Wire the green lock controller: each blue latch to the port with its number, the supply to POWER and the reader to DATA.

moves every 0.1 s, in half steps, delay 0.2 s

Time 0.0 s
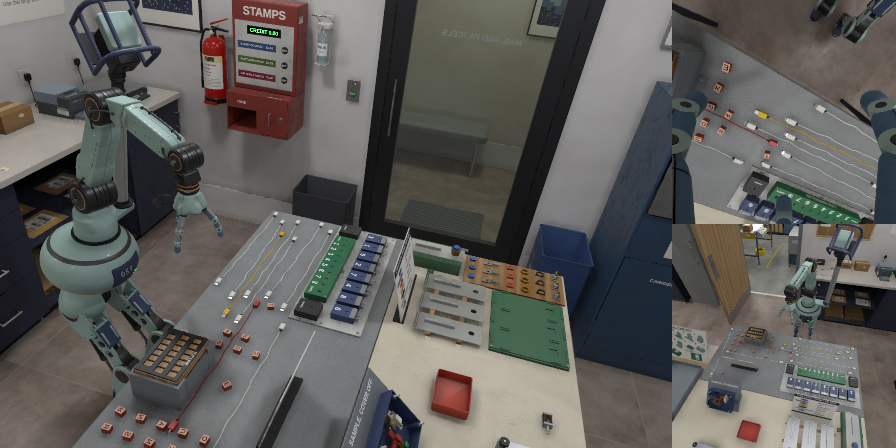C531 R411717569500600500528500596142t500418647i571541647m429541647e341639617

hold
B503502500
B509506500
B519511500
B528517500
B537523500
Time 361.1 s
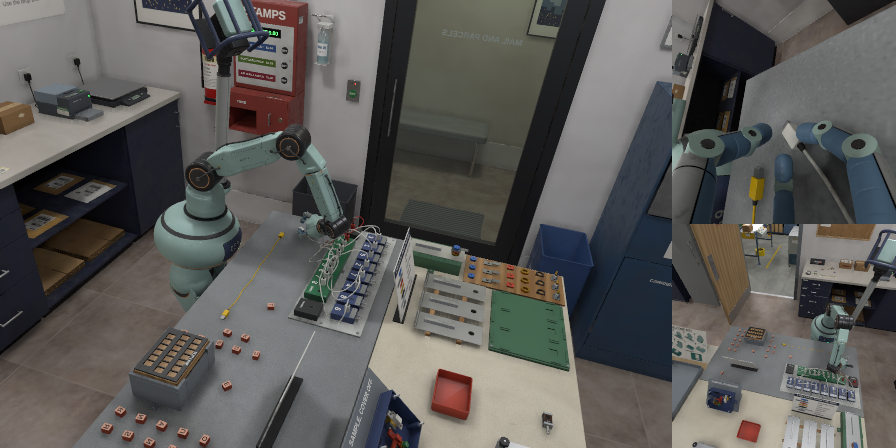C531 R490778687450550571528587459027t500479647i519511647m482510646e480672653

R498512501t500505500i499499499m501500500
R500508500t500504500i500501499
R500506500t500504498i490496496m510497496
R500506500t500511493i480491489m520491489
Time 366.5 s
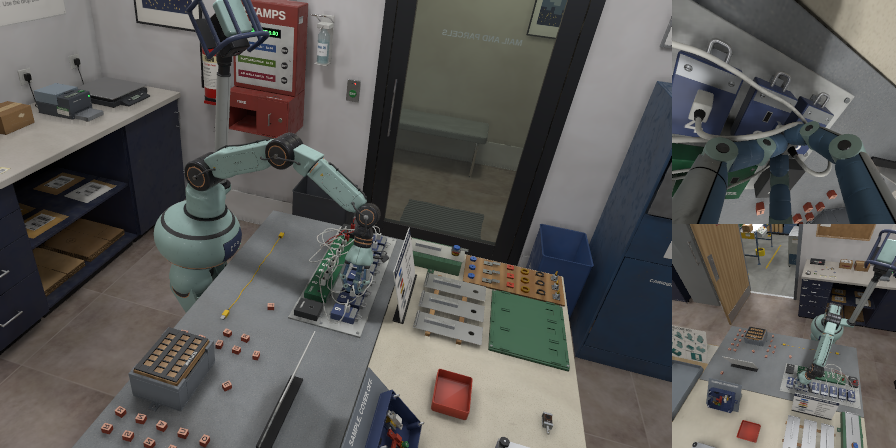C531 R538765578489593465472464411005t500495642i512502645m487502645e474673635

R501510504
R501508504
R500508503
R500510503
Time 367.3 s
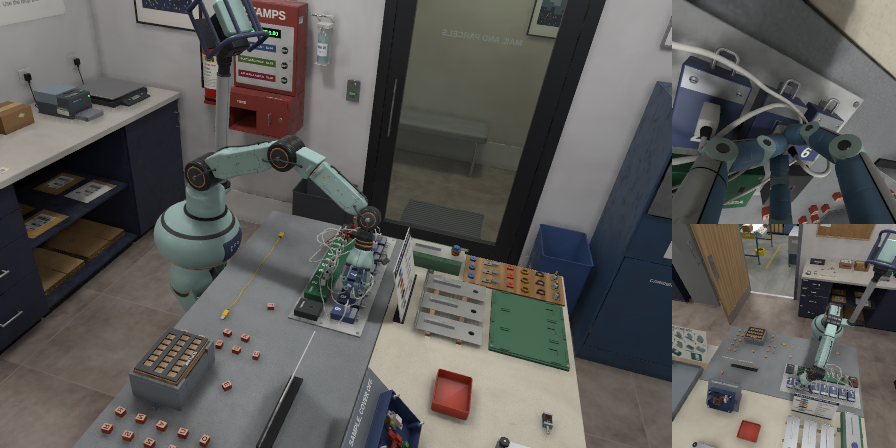C531 R539769579488593466470463412005t500495642i512502645m487502645e475675635

R501504504494498502500
R501506507
R499508506496500501500
R500508503494500502500
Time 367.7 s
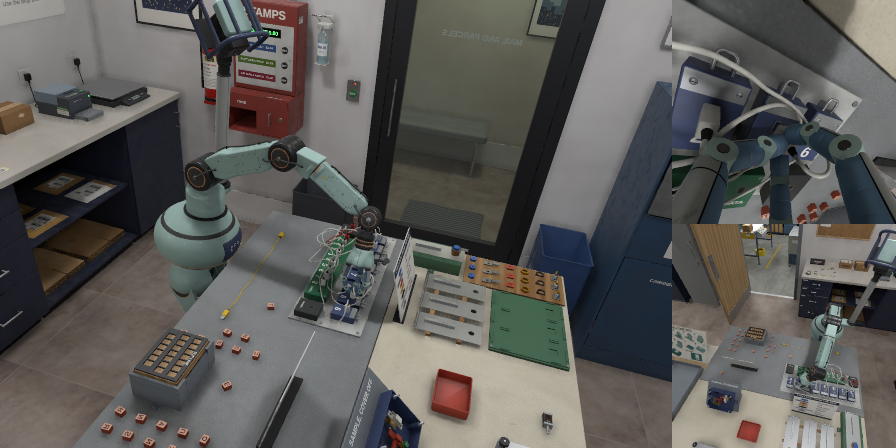C531 R539769579487592463471461413004t500495642i513502646m487502645e476675636

R498510501
R500512500
R499516498
R499518498
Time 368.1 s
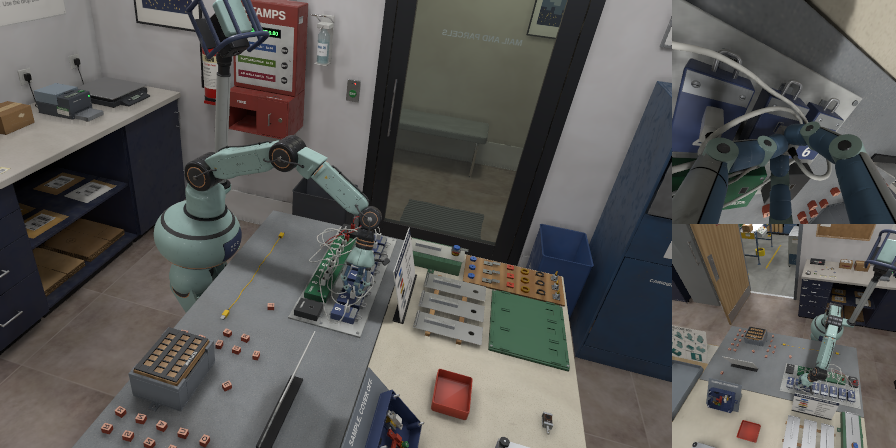C531 R539769580486591461471459414004t500496642i512502646m487503645e477675637

hold
R500516500
hold
R500516500
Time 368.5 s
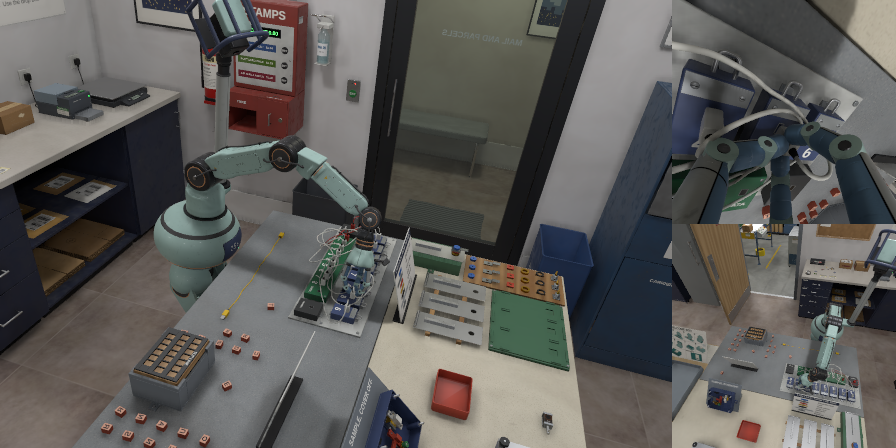C531 R539770580487591461471459414004t500496641i512502646m487503645e477676637

hold
hold
R497514497515498496500t500511493i470488479m529488480
R497512497526500491500t500509494i472489481m528489482
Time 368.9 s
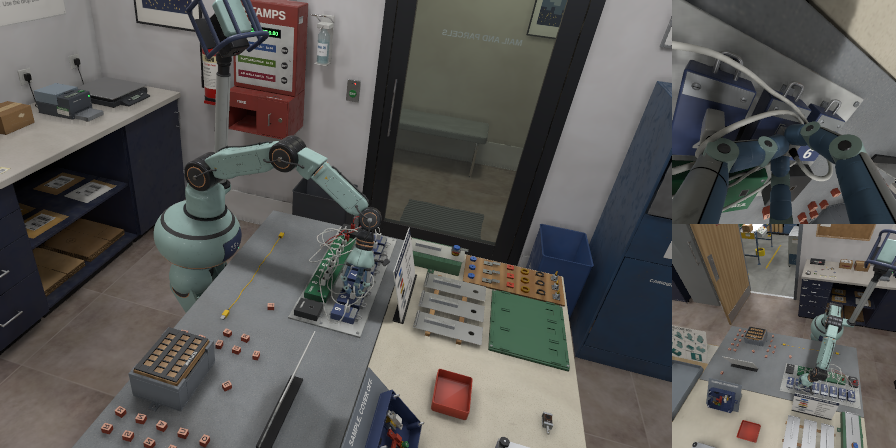C531 R539770580486591461471459414004t500496641i512502646m487503645e477676637

R499504496521500493500t500508495i473490483m526489483
R500496500509500498500t500507496i475489484m525489484
Rt500502498i482493489m519493489
R501498502t500491503i495501497m505501497
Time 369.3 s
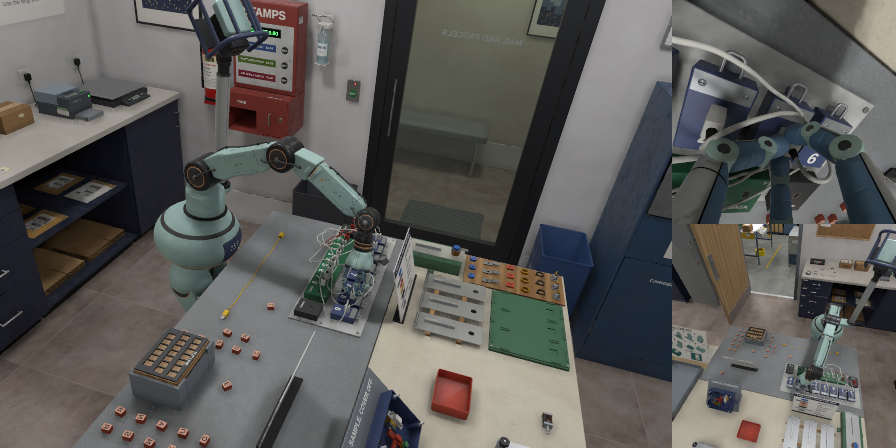C531 R539770580491596473470471409004t500496641i513502646m487503646e475675634

Rt500484504i505507500m495507500
Rt500484505i507508501m494508501
Rt500486503i506508501m494508501
Rt500491502i503505501m497504501
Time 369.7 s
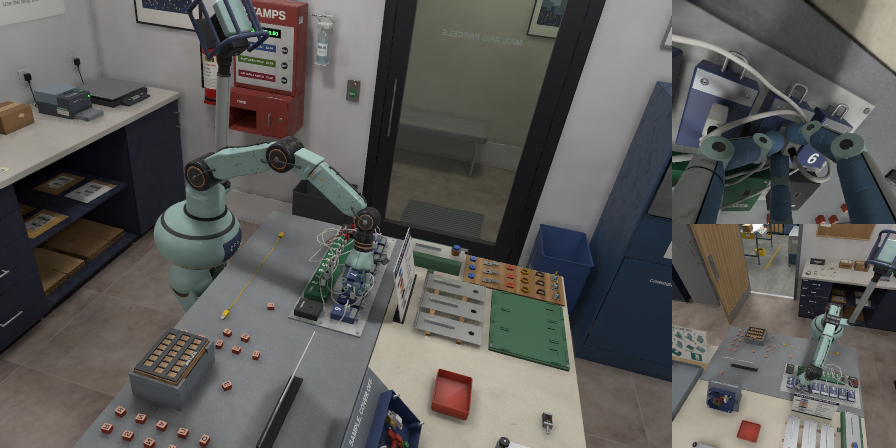C531 R539770580490596473470471409016t500485645i515505646m485506646e475675634

Ri500502500m499501500
R500500500503500497500
R500492497515500493500t500499500m501499500
R498482494528500490500t500501500
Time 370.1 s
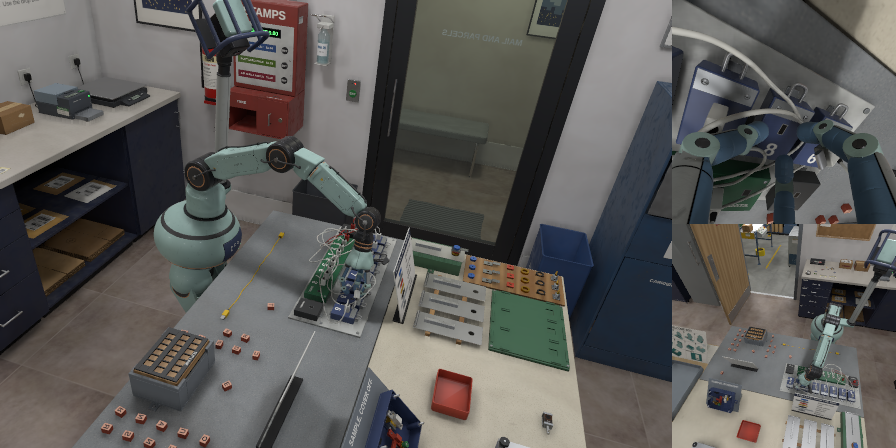C531 R539769580491596473470472409031t500475647i519511647m481511647e475675634

R497478490535500489500t500502499
R497480490535500489500t500504499
R498490494522500492500
hold
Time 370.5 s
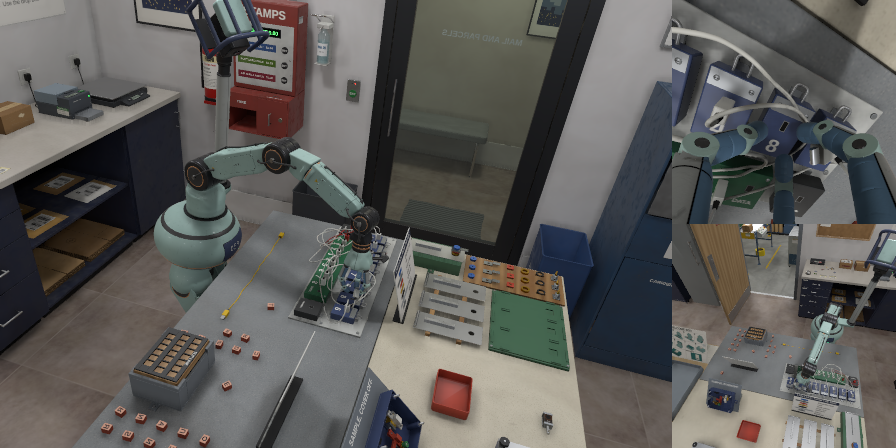C531 R539766579498600494468493405029t500475647i519511647m481511646e471675626

R501500502t500501500
Rt500505500i496498500m504498500
hold
Rt500505500i496498500m504498500
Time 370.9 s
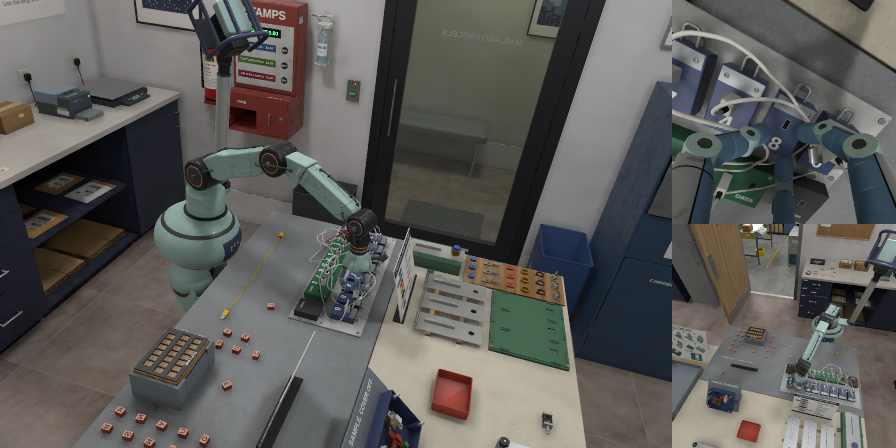C531 R539765579500600500468500405028t500478646i519511647m482511646e470675625

Rt500505500i496497500m504497500
Rt500505500i496497500m504497500
Rt500505500i495497500m504497500
Rt500504500i495498500m504498500
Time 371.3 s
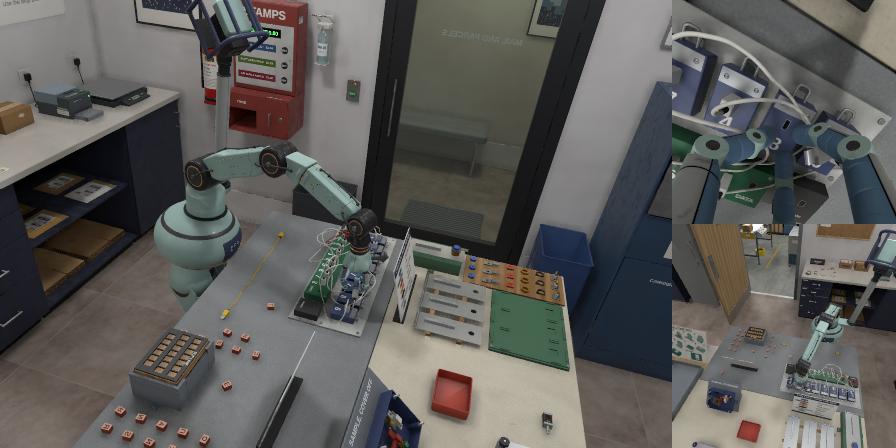C531 R539765579500600500468500405016t500485647i514508647m486508647e470676625

Rt500504498i494497497m506497497
Rt500501500i499499500m501500500
Rt500506497i492495495m508495495
R500502500t500511494i485492491m514492491
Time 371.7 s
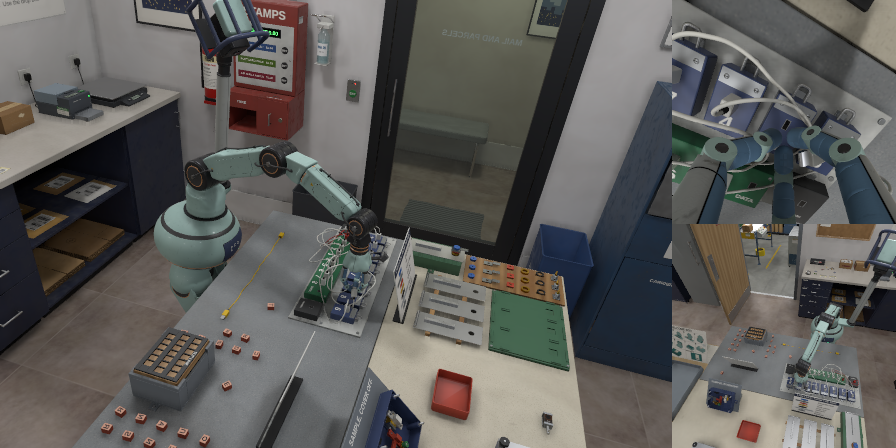C531 R539765579500600500468500405003t500490646i508505646m492505646e470676625

R499508498t500498501i501501501m499501501
R499516498t500500501i499500500m501500500
R500518500
R500518500t500499501i501501501m499501501
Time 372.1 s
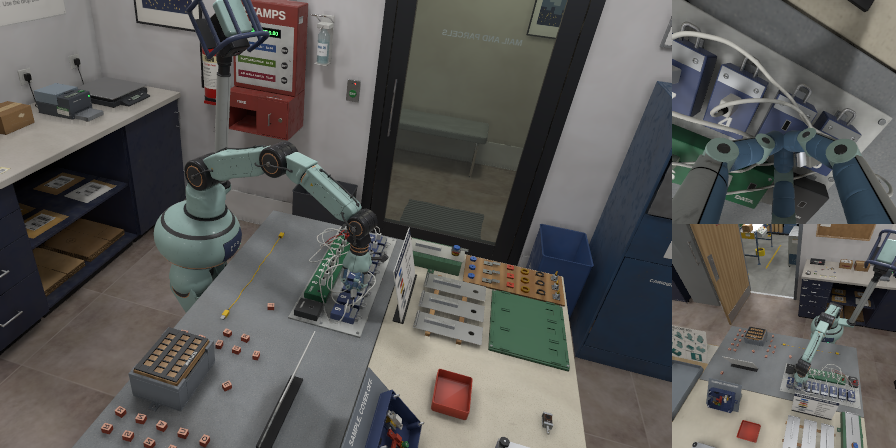C531 R539766579500600500468500405001t500491646i507504645m493504645e471676625

R500516500
R500514500
R500512500
R500510500
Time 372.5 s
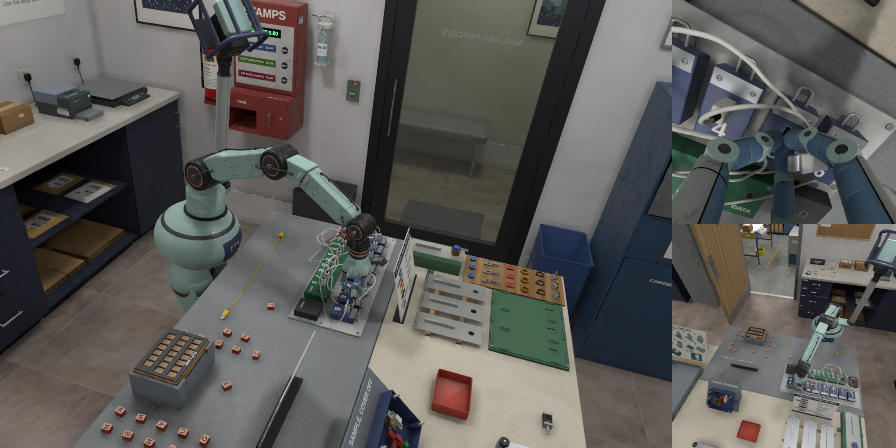C531 R539770579500600500468500405003t500490647i508505646m492505646e471678625

R500506500
hold
hold
hold
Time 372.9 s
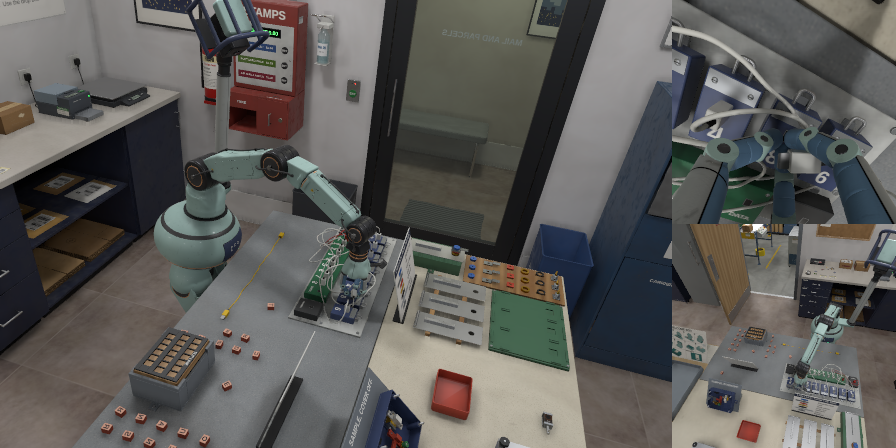C531 R539771579500600500468500405003t500490647i508505646m492505646e471678625

hold
R500496500
R500488500
R500478500
R499470498
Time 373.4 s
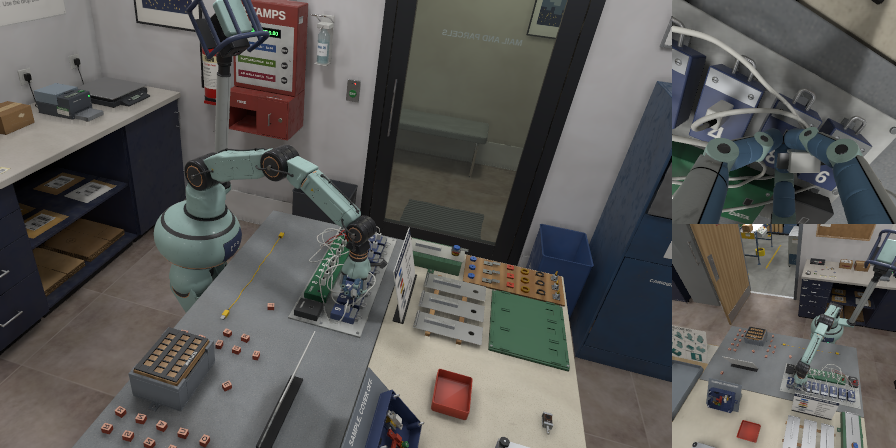C531 R539770579500600500468500405003t500490647i508505646m492505646e471678625

R496460493
R493452488
R488448479
R481450471
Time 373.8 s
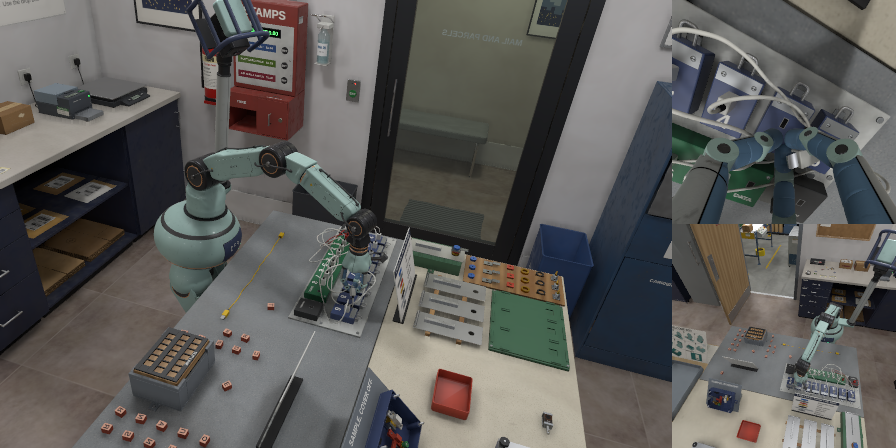C531 R538762577501600500468500405003t500490647i508505646m492505646e469674625

R475456464
R470464457
R464472457
R462480454
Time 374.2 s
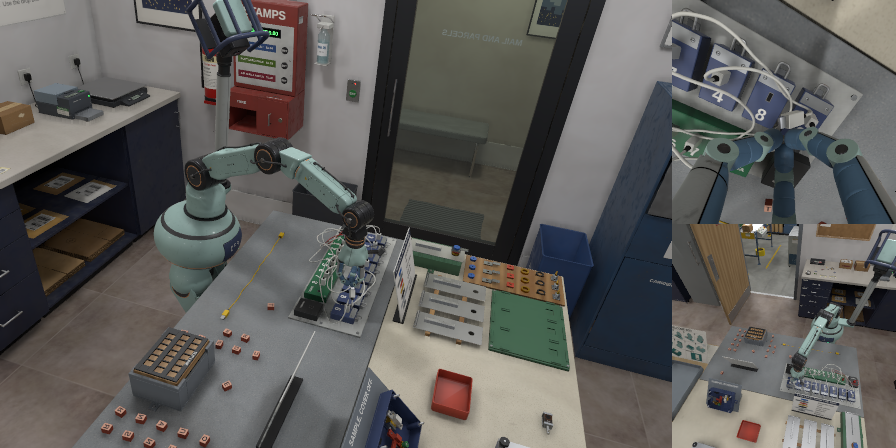C531 R533752570501600500468500405003t500490647i508505646m492505646e466671622

R459488453
R459492453
R457496455
R456498453
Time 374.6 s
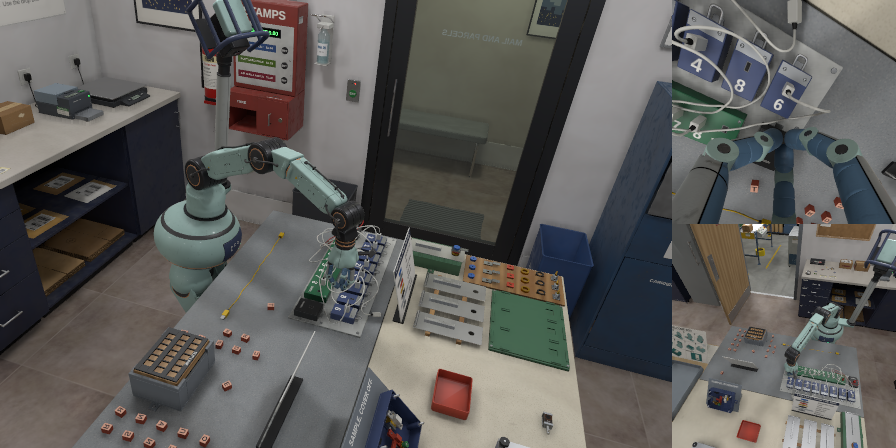C531 R524749560501600500468500405003t500490647i508505646m492505646e461670618

R456500453
R456504453
R459508453
R458510452
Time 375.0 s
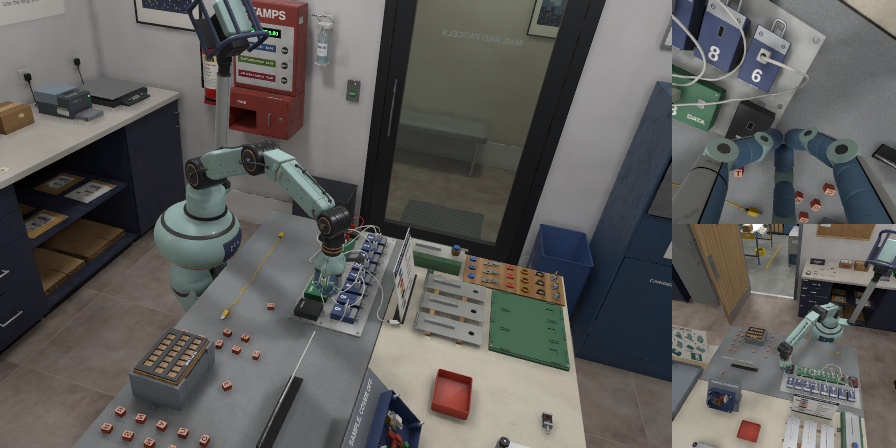C531 R515749550501600500468500405003t500490647i508505646m492505646e457670613

R459514453
R462518454
R463524455
R466528456
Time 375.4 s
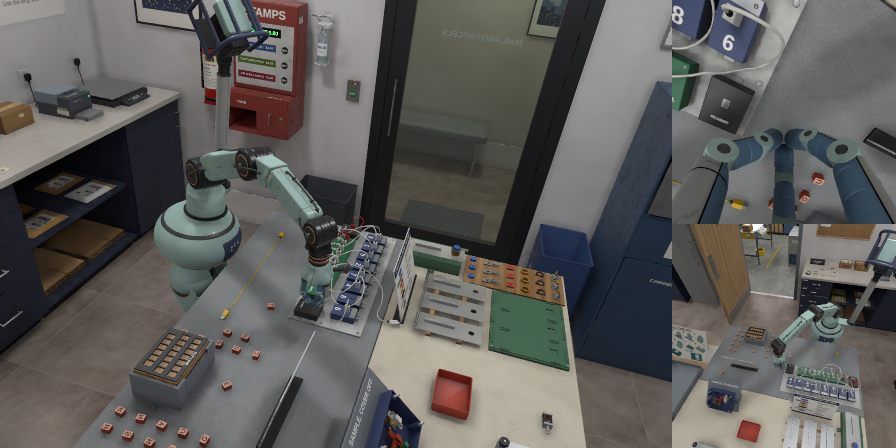C531 R506752540501600500468500405003t500490647i508505646m492505646e453674607

R468532459
R472530463
R479524471
R484520477
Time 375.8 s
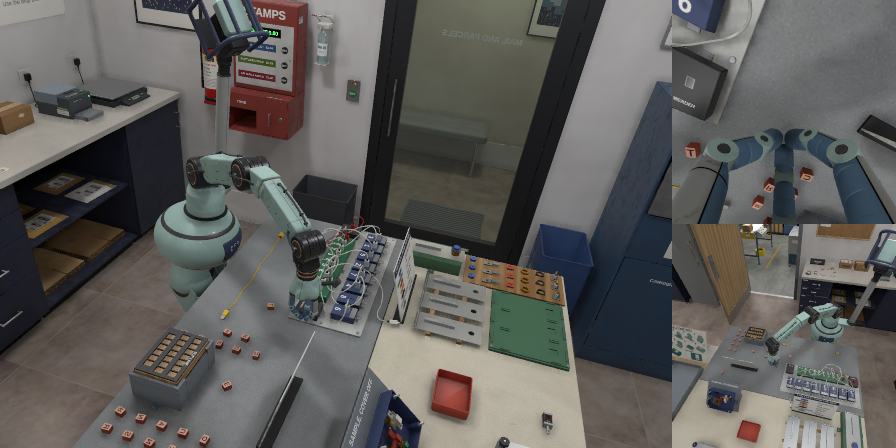C531 R499758531500600500468500405003t500490647i508505646m492505646e450680601

R489514483
R492510491
R496504495
hold
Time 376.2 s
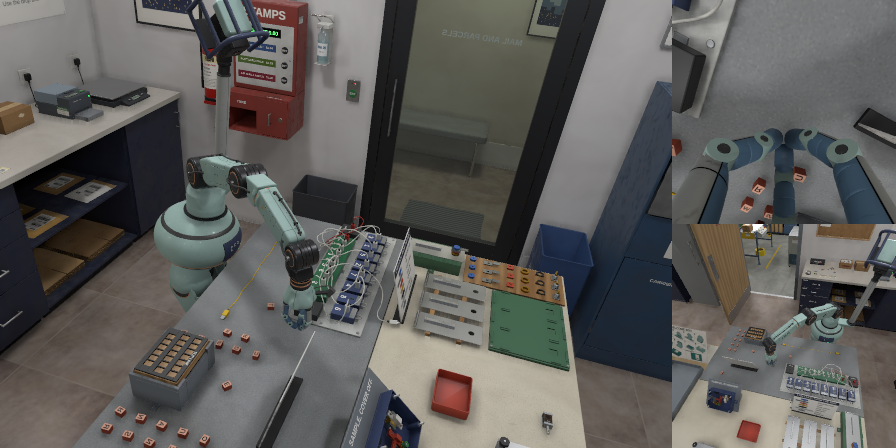C531 R496762527500600500468500405003t500490647i508505646m492505646e449684599

hold
hold
R501482502500502500500t500489500i510506500m490506500
R505464503502504499500
R526448515507518489500
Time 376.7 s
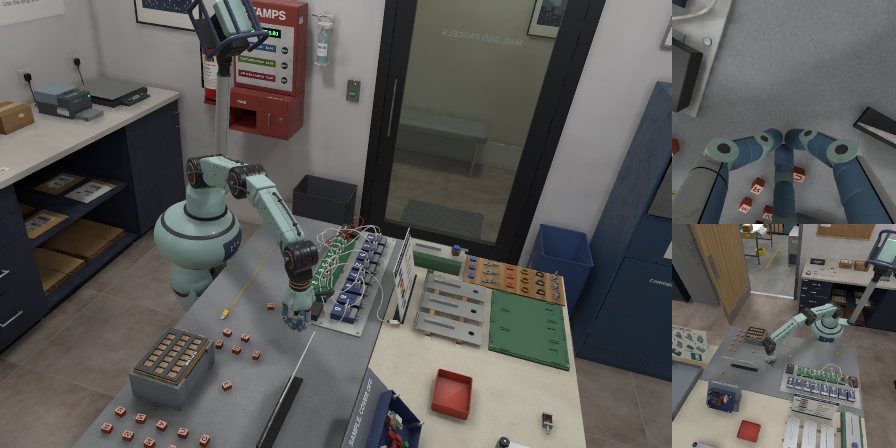C531 R496760527500600500468500405007t500488647i510506646m490506646e449683599

R550444529510532481500
R570460541515542474500
R582482549519550469500
R584496548520554468500
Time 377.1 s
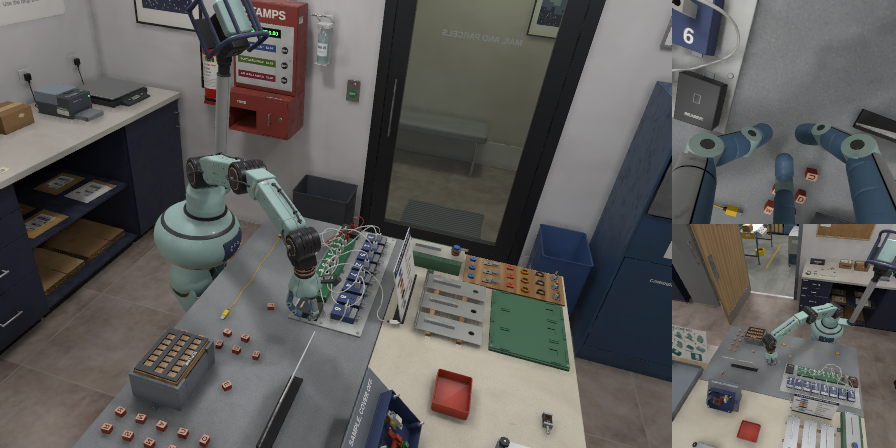C531 R506750532513599506449512415026t500479647i518510646m482510646e449679601

R579498546520556468500
R574502545517554468500
R573502544517554468500
R574502545519554466500
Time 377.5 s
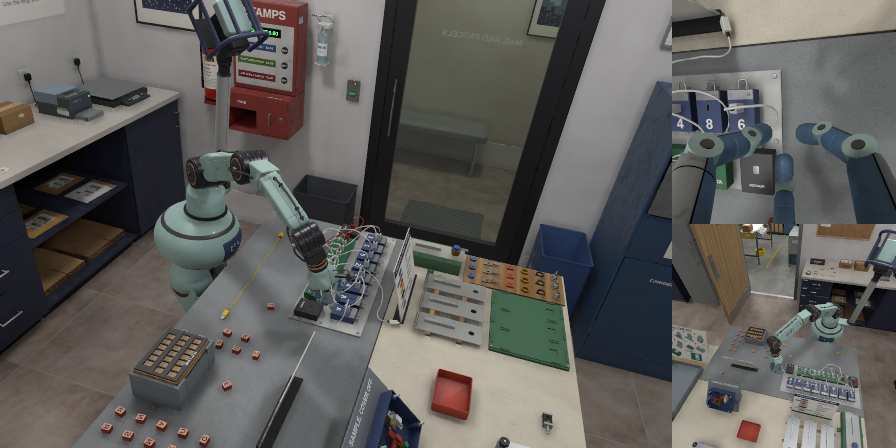C531 R524749543539592508426537444026t500479647i518511646m482511646e450671606

R578504547519554466500
R580512550519556466500
R580524550517554468500
R573548544515548472500
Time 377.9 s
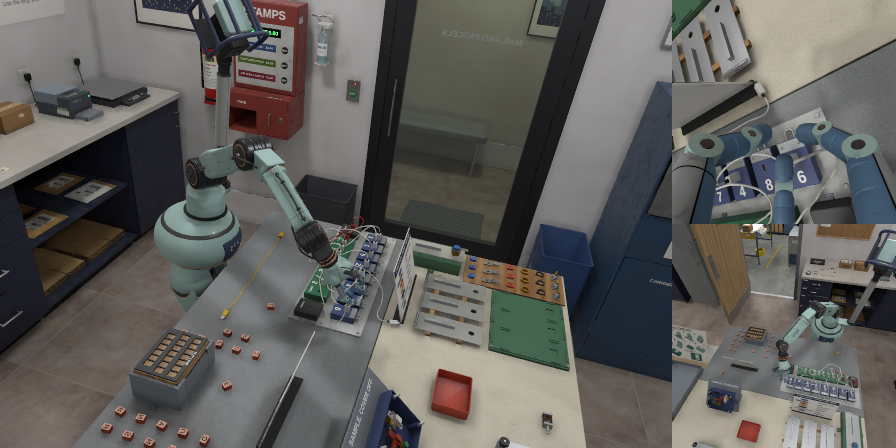C531 R542750553562578499423561483026t500479647i518511646m482511646e452664614

R561568536514540476500
R546576527509526485500
R533568522503514495500
R523548515
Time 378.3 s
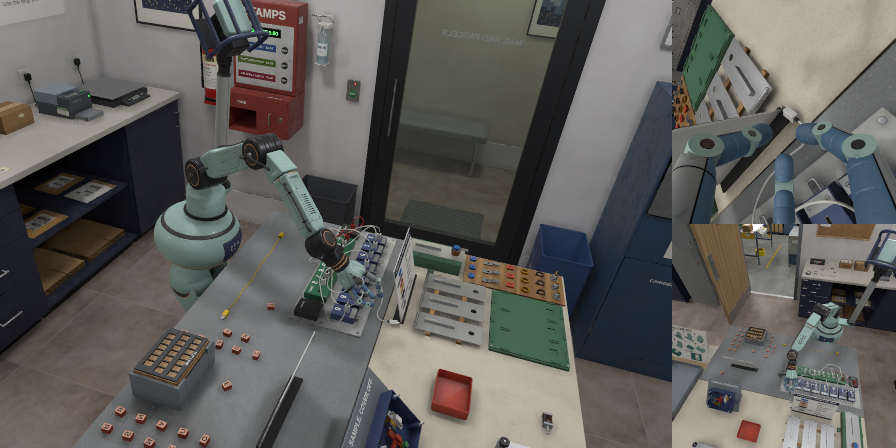C531 R556762560573567487434574511026t500479647i518511646m482511646e460668618

R515530509
R508514504
hold
hold
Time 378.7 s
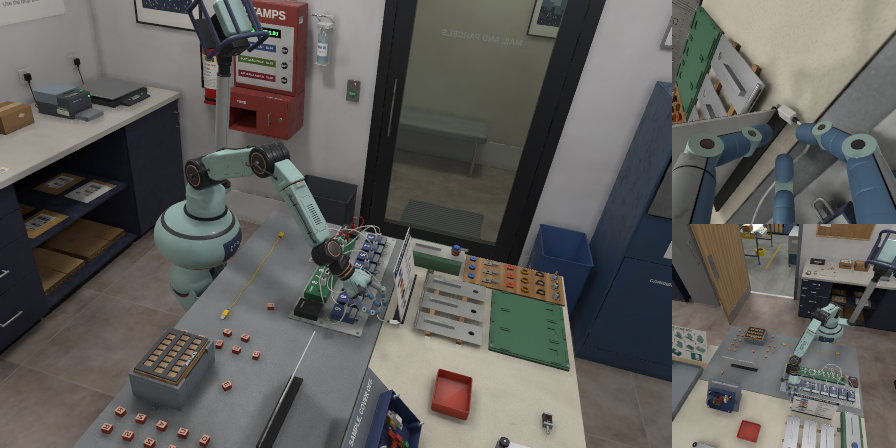C531 R559769563573567485434574513026t500479647i518511646m482511646e464673618

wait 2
R508506494501486492500
R518510488500472484500
R523514484500466482500
R523512484500466482500
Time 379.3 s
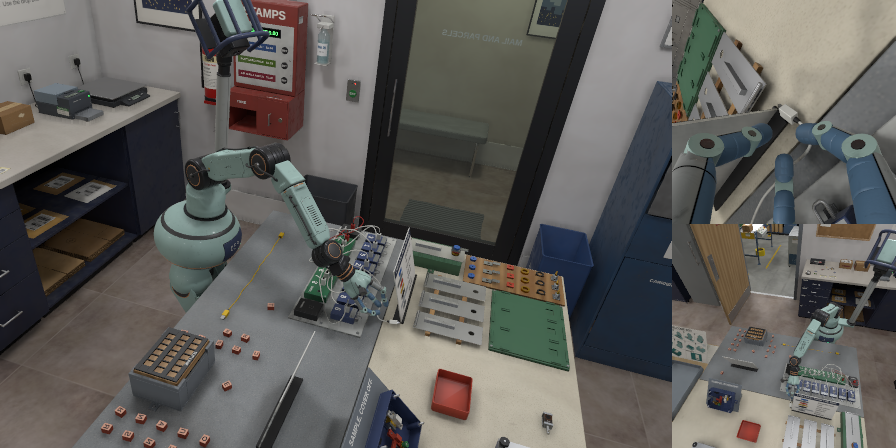C531 R561770562576564491436577509026t500479647i518511646m482511646e464678614

R521514485500466482500
R521514488500468484500
R523520494500480490500
R527522498
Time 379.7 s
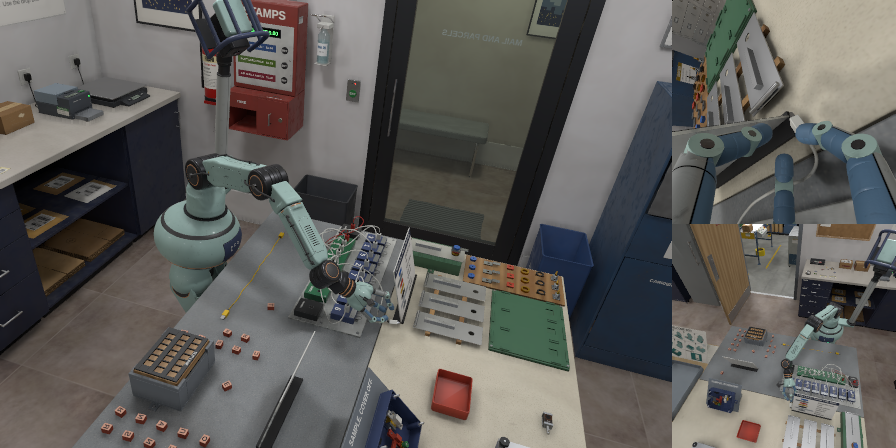C531 R566773559583554511446584493026t500479647i518511646m482511646e463696606

R524518501
R514512499
R506508495
R502504490
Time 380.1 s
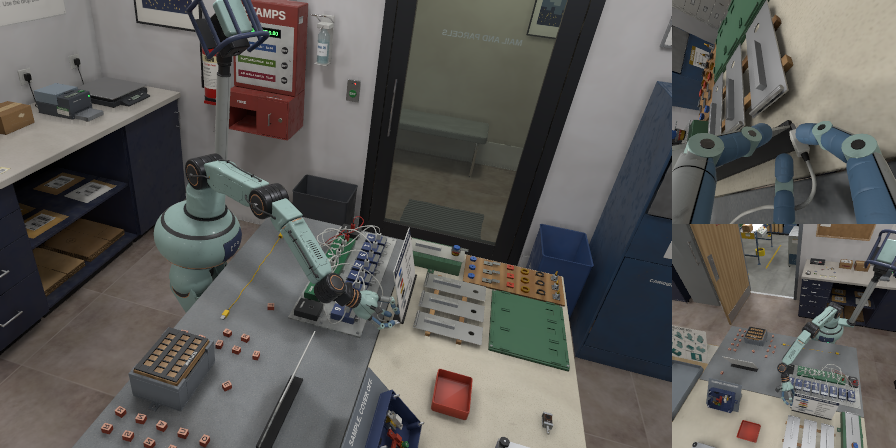C531 R571777559584552516449586490026t500479647i518511646m482511646e465706605

R501504489
R501500489
R499500493
hold
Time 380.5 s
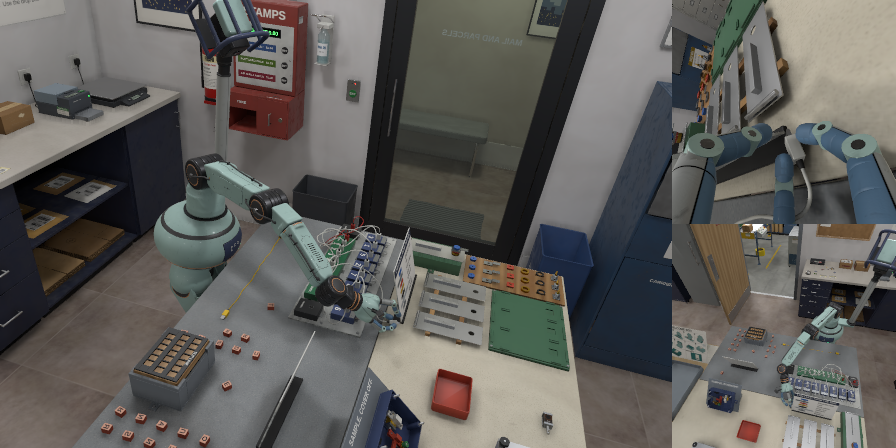C531 R571777557584552516449586490026t500479647i518511646m482510646e465709605

R497494503
R492488506m500500501
R494490505
hold
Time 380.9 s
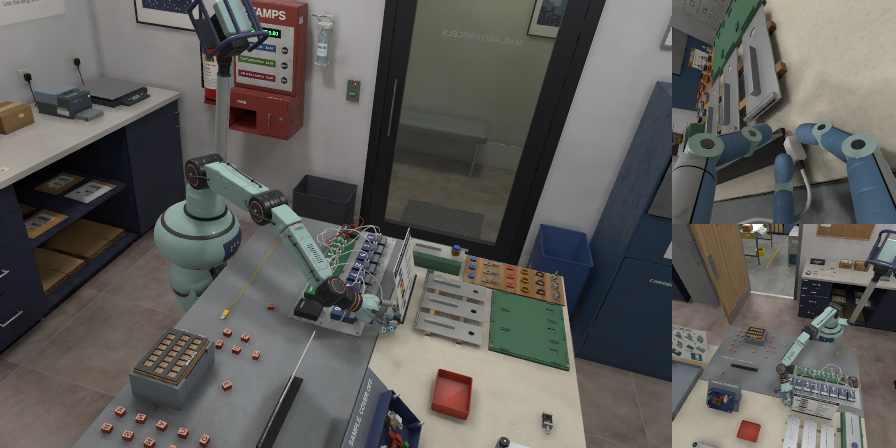C531 R571776557584552516449586490026t500479647i518511646m482510646e464707605

hold
hold
hold
R502502506
R503506510
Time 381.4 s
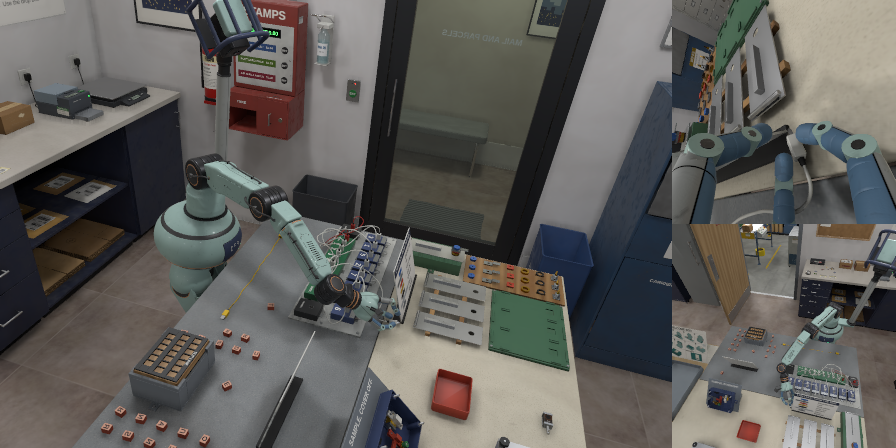C531 R570776557584552516449586490026t500479647i518511646m482510647e464706605

R505506506
R503504500
R502504496
R501502492
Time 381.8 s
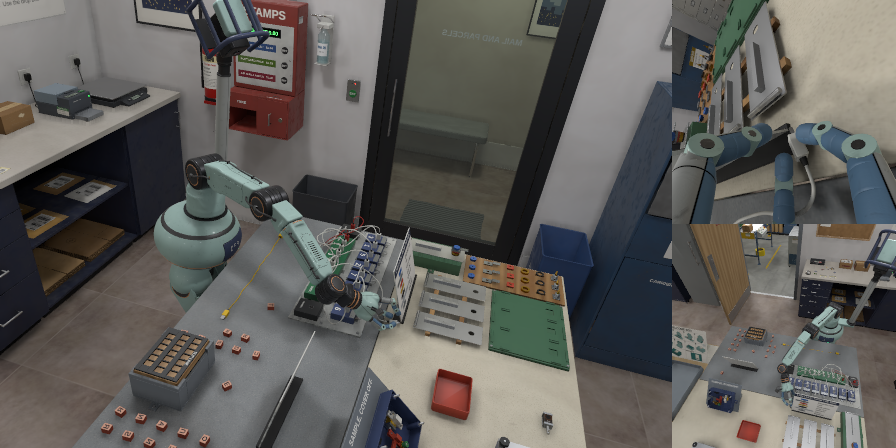C531 R571777558584552516449586490026t500479647i518511646m482510647e465706605

R500502490
R500500490
R499504493
R499506498
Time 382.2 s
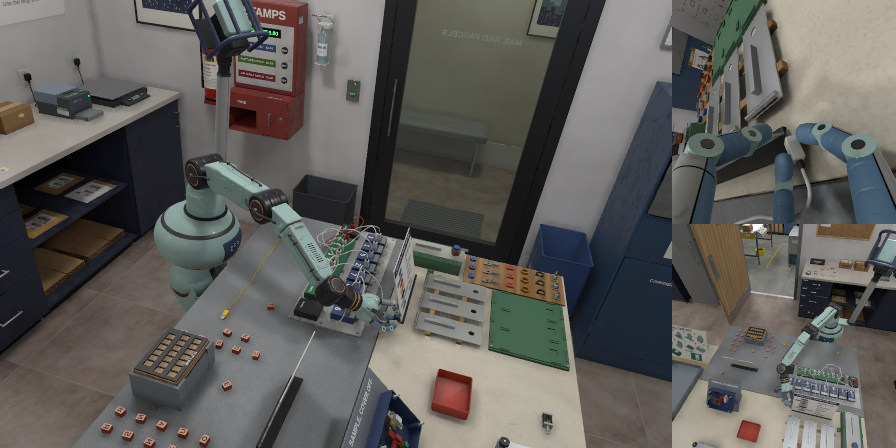C531 R571777557584552516449586490026t500479647i518511646m482510647e464709605

R498510501
R500510503m500502500
R500512503m499504500
R501512502t500506500i495497500m505501501
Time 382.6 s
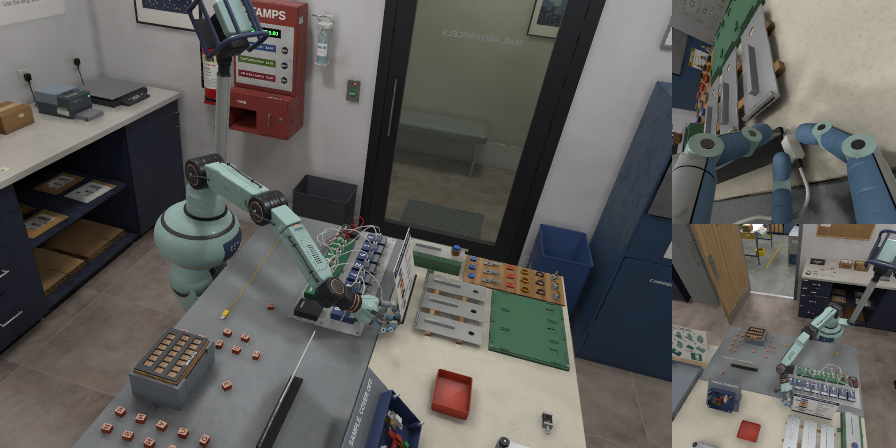C531 R571778556584551516449586490024t500479647i518511646m483506646e464710604

R501512502i491495500m504502501
R501512502t500506500i496498500
R503510500t500506500i495497500m504504502
R503510500t500504499i496498498m503504501
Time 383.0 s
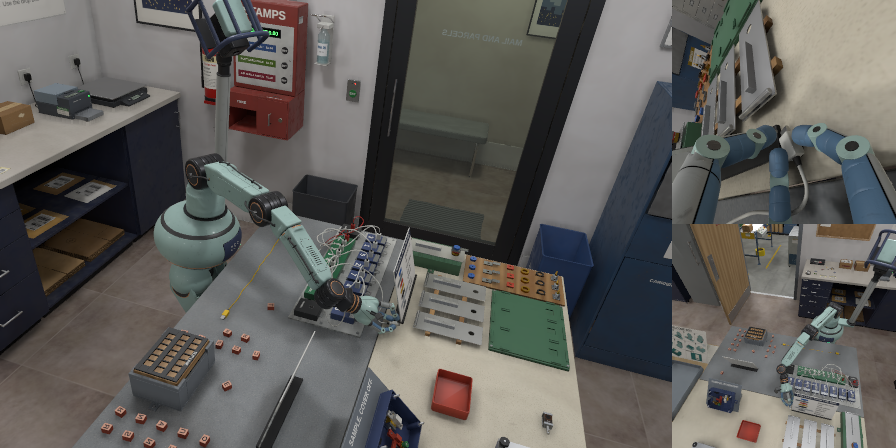C531 R571780557584551516449586490012t500485647i512507647m488501644e465711604

R502510499t500511494i486492492m513499495
R502510499t500518489i476486483m523494486
Rt500521487i472484478m528492481
Ri475488481m526493482
